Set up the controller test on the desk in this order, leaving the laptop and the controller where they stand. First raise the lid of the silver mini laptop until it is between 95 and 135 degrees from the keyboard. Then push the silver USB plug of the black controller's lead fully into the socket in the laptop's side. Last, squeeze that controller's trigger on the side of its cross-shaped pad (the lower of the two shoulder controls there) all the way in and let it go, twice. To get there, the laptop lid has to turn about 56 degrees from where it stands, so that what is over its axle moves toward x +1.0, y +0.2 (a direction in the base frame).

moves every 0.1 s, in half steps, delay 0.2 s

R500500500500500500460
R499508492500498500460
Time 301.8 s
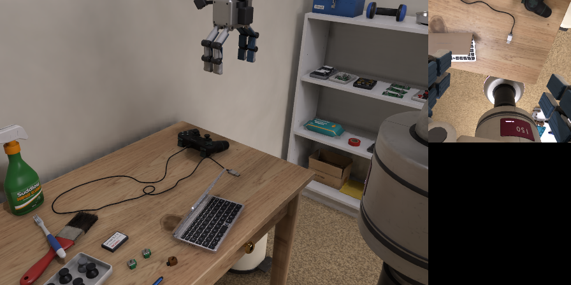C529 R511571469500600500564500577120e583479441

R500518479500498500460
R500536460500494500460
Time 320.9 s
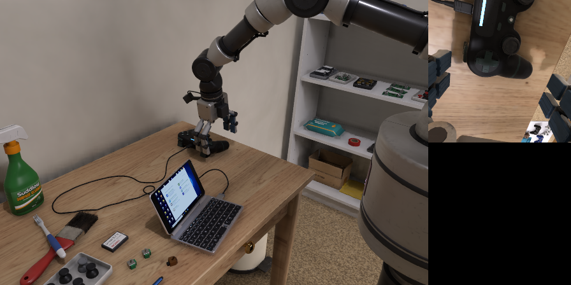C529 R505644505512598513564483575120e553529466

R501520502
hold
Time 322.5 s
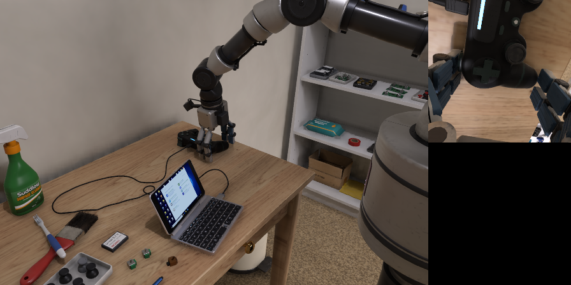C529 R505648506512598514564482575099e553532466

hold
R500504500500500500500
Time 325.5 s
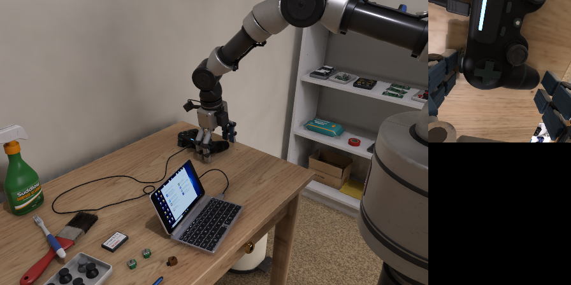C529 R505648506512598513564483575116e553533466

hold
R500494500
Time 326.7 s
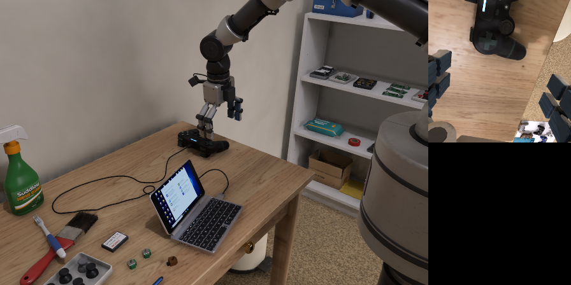C529 R509625503505600507565491576120e561511464

hold
R502498499
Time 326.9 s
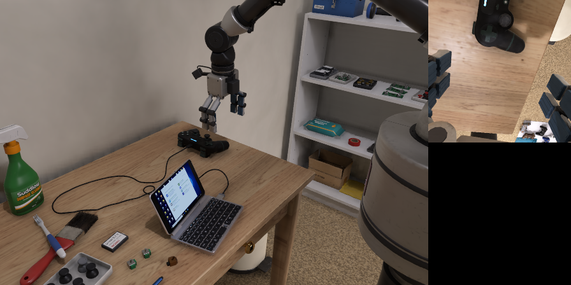C529 R510622502504600506565493576120e563508464

hold
hold
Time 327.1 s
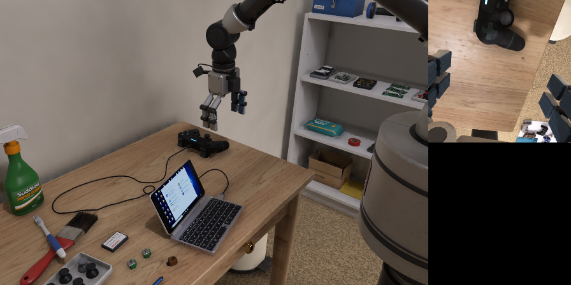C529 R510622502504600505565493576120e563508464

hold
hold
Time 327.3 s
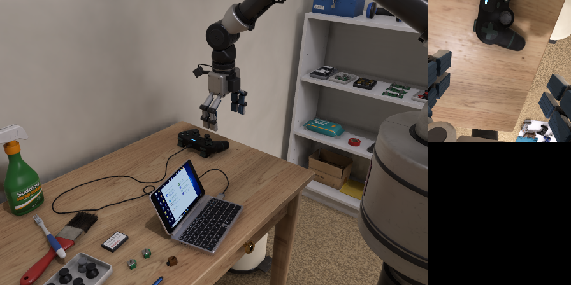C529 R510622502505600505565493576120e563508464

hold
hold
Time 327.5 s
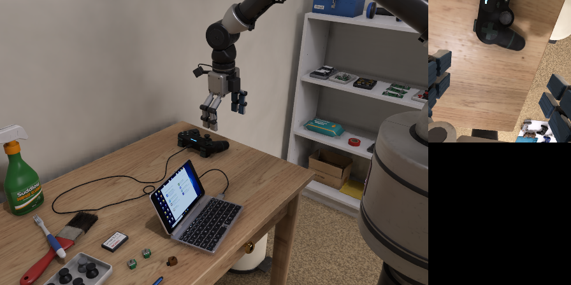C529 R510622502505600505565493576120e563508464

hold
hold
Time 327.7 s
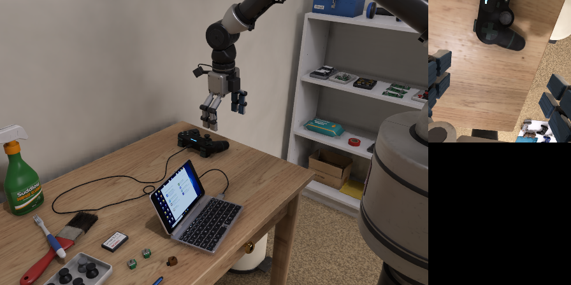C529 R510622502505600505565493576120e563508464

done
